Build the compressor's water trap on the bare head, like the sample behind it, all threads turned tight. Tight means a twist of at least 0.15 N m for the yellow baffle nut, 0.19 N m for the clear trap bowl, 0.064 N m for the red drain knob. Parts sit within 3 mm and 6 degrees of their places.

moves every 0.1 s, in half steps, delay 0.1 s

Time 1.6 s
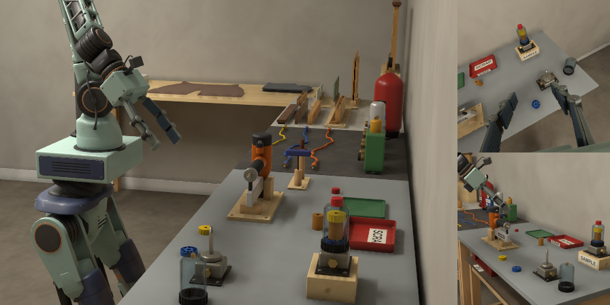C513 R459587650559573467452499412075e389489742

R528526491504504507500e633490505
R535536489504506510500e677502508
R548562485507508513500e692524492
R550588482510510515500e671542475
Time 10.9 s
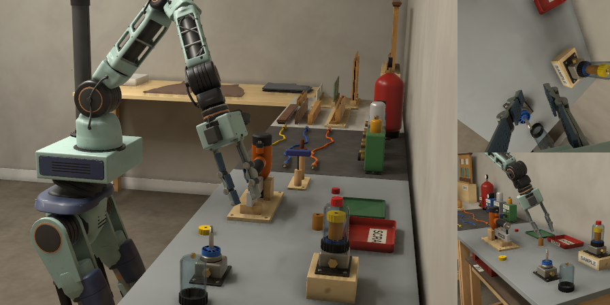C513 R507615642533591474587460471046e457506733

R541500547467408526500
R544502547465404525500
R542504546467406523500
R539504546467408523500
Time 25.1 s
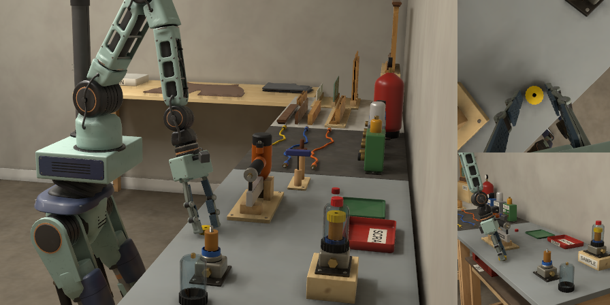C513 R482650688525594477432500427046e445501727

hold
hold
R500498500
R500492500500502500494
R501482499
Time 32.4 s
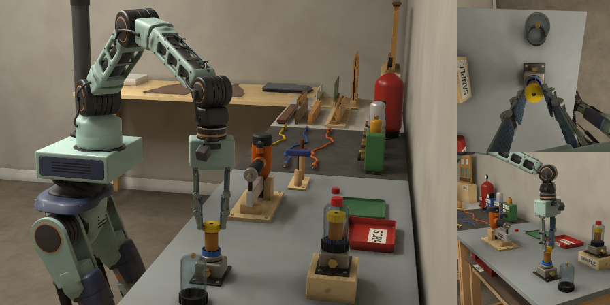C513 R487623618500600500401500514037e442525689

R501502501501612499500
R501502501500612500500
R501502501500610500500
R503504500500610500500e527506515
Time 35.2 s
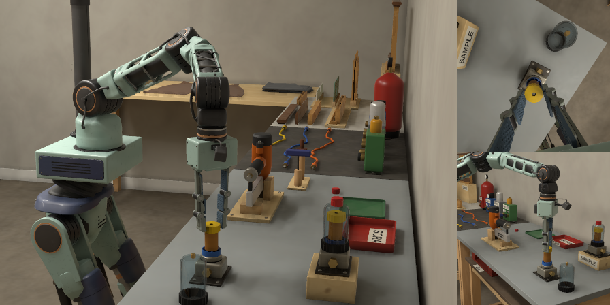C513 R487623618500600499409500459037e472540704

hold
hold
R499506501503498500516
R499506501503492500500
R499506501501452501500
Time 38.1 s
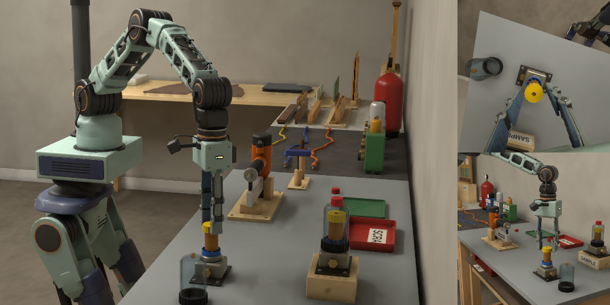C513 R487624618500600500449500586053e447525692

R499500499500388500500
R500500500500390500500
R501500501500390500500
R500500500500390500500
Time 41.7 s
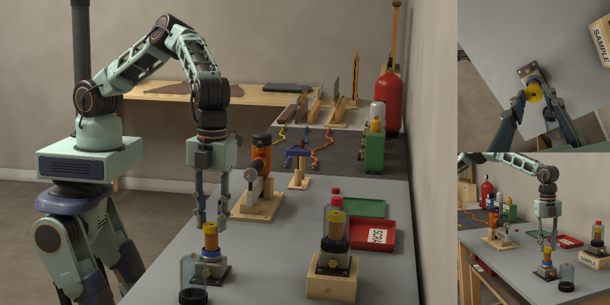C513 R487624618500600500578500437037e463532700

R499504499500610500500
R499504499501610501500
R499504499501612501500
R499504499501610501500
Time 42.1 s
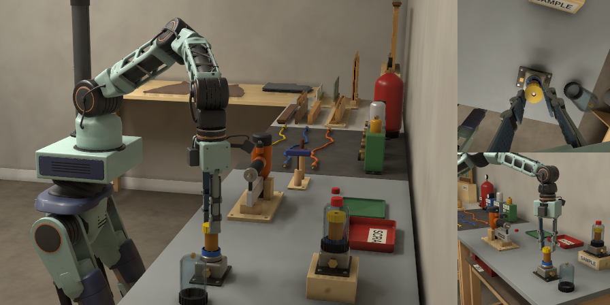C513 R487624618500600500507500400037e467535702

R497504500501612501500
R499504501501610501500e520522508
R499504501501610501500
R499504501501606501500
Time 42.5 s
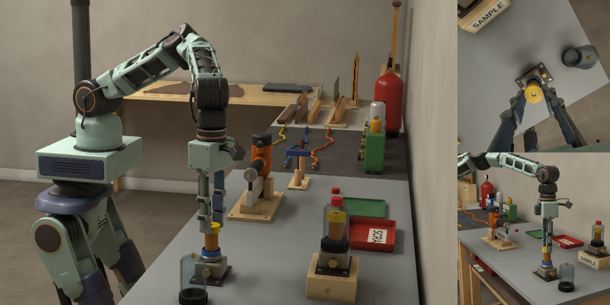C513 R487624618500600500431500428037e471539704

R499504501501566501500
hold
hold
R499504501500500500500
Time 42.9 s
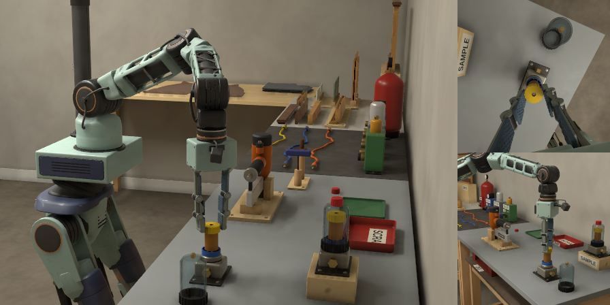C513 R487624618500600500408500461037e472540704

hold
hold
R499504501501498501516
R499504501501490501500
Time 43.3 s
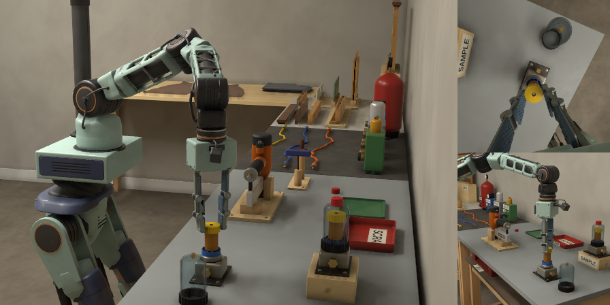C513 R487624618500600499408500461037e472540704

R500502500500454500500
R500498500500414500500
R499500501500394500500e489488495
R500500500500390500500
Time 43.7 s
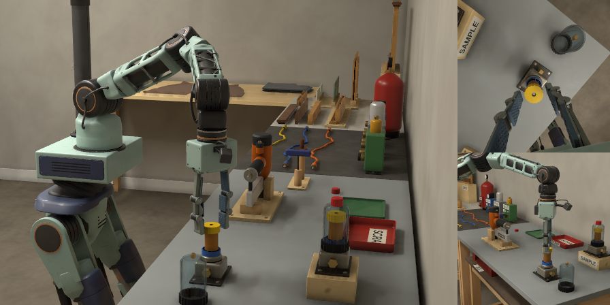C513 R487624618500600500426500433053e470538704

R500500500500390500500
R499498499500392500500
R500498500499390499500
R500500500500390500500
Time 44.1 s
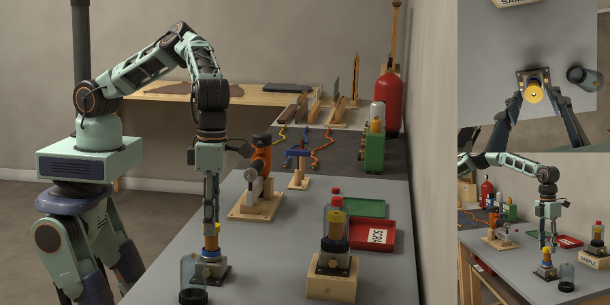C513 R487624618500600500499500400053e467535702

R500500500500392500500
R501500499500390500500e486488492
R500500500500392500500
R500500500500390500500
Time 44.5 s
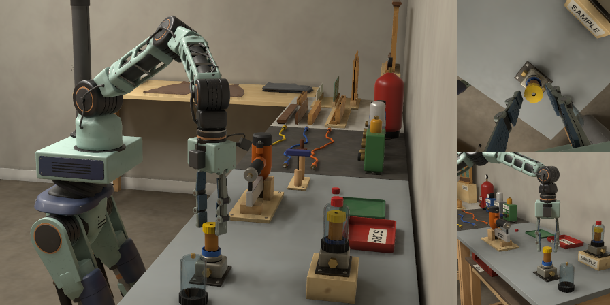C513 R487624618500600500580500440053e462531700

R500500500500392500500
R500498500500390500500
R500498500499390499500
R500500500500392500500
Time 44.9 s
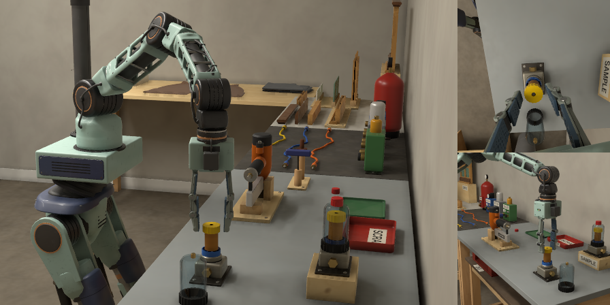C513 R487624618500600500598500518053e457528697

R500500500500390500500e484494490
R501500499500390500500
R500500500500392500500
R500500500500392500500
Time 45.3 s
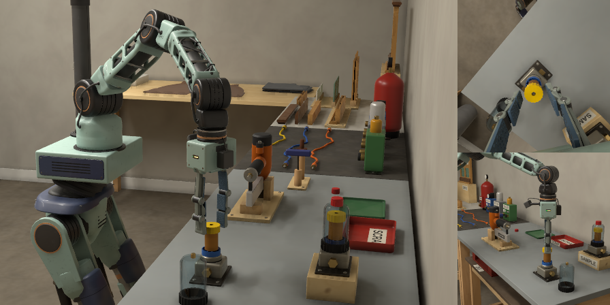C513 R487624618500600500554500584053e453527695

R500500500500390500500
R500500500499392499500
R500498500499392499500
R499498501500392500500
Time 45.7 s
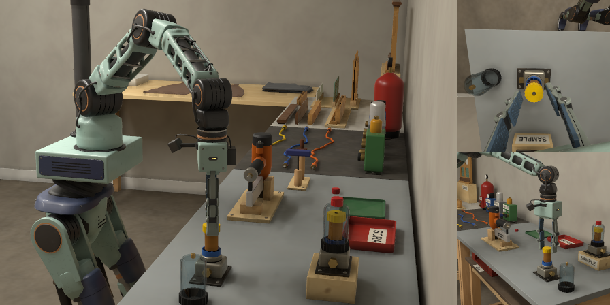C513 R487625618500600500475500597053e448525692

R500500500499390501500
R500502500499390501500
R500500500500390500500
R499498499500392500500
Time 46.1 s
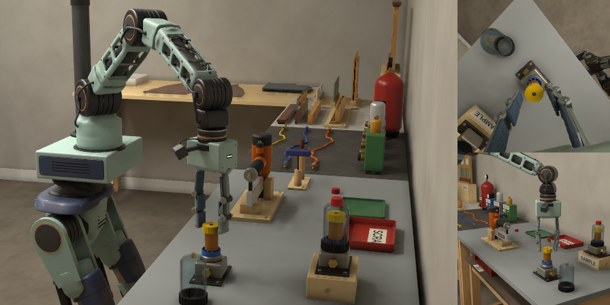C513 R487625618499600500412500547053e444525689

R499500499500392500500e484500490
R500500500500400500500
R501500501500436500500
R500500500
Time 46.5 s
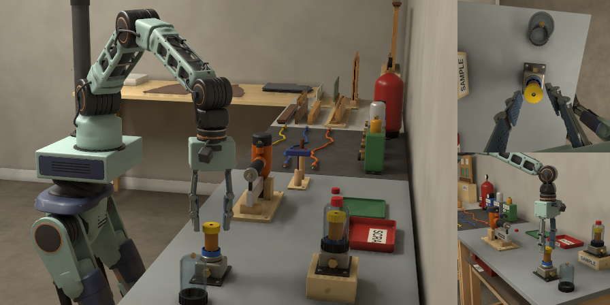C513 R487624618500600500404500473053e441525687

hold
hold
R500500500500500500477
hold
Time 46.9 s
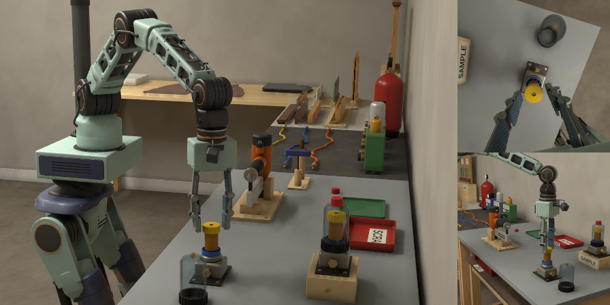C513 R487624618500600500405500470052e441525687

hold
R500500500499508499500
R500500500500546500500
R500500500501586499500
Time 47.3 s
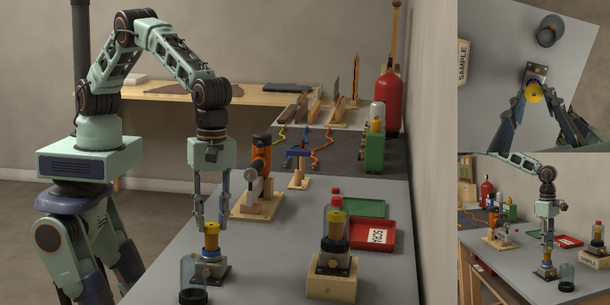C513 R487624618500600500401500484037e441525688

R500502500501606499500
R500502500500610500490
R500502500500610500500
R503502500500608500500
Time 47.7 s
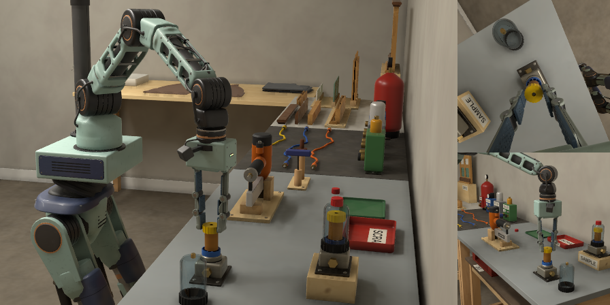C513 R486624618500600500420500560037e445525690

R503502500501610499500
R503502500501610499500
R503502500500608500500
R503502500501610501500e527510515
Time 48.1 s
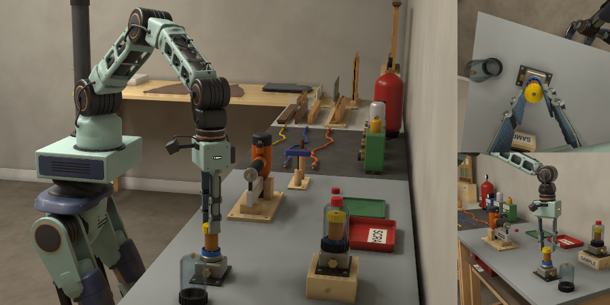C513 R486624618500600500479500598037e448525692

R501502499503612500500
R501502499501608499500
R501502499501610499500
R501502499501612499500
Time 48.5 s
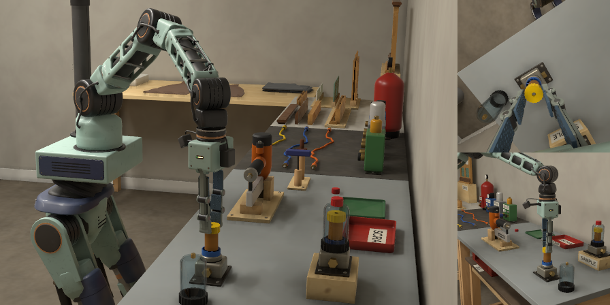C513 R486624618500600500566500575037e454527696

R501502499501610499500
R501502499501610499500
R501502499501610499500e526516511
R501502499501610499500
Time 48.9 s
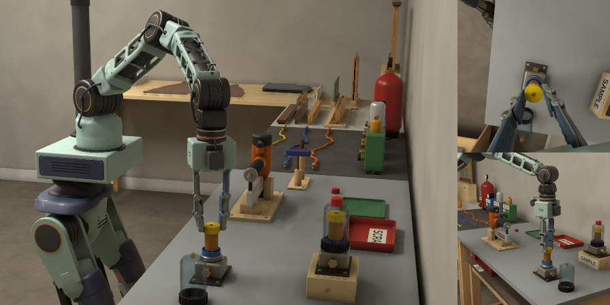C513 R487624618500600500600500501037e459529699

R501504499500608500500
R500504497500610500500
R500504497500608500500
R499504499500608500500
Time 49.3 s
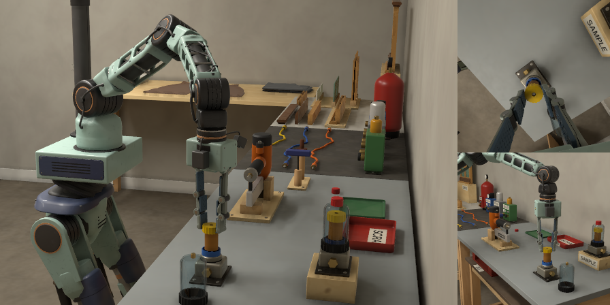C513 R487624618500600500570500429037e463532700

R499504499500612500500
R499504499501610501500
R499504499501608501500
R499504499501608501500e520522508
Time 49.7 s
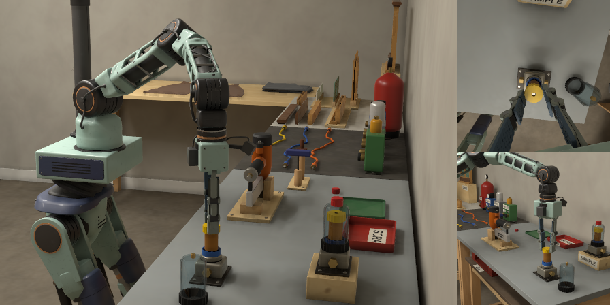C513 R487624618500600500495500400037e467535702

R499504499501612501500
R500504500501610501500
R499504501501612499500
R499504501500606500500
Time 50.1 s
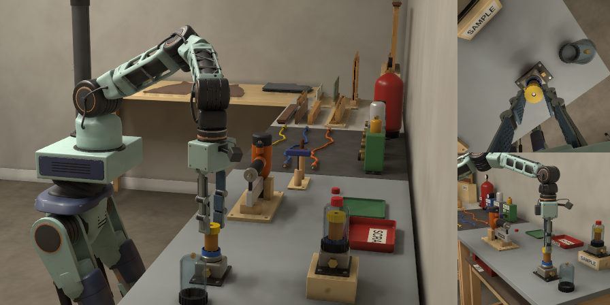C513 R487624618500600500423500436036e470539704

R499504501501564501500
R500504500501528501500
hold
hold
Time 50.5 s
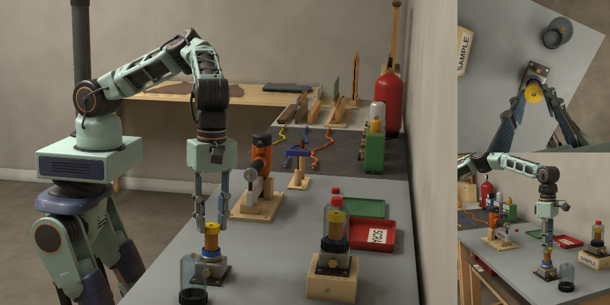C513 R487624618500600500408500460037e471540704

R499504501500502500516
hold
R500502500
hold
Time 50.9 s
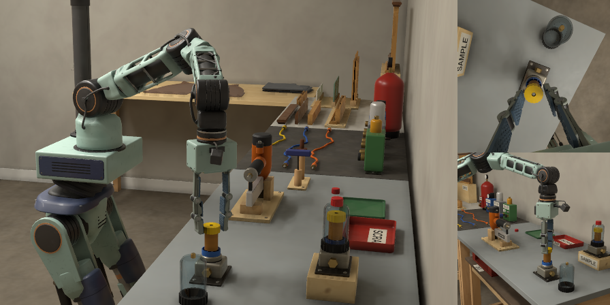C513 R487625618500600500408500461053e472540704

hold
hold
R500496500500488500500
R500488500499474499517e499494501
R499482499497454497500e496486504
